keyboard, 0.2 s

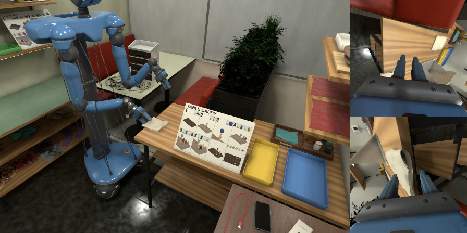R -181 908 1263, 76 50 -42, -44 87 24, 56. L -41 729 1481, 54 79 -30, 69 -62 -38, 20. Base. Camera 915, 1 56 83, 100 -2 0

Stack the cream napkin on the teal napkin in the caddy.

R> d1 r4 s1 x40
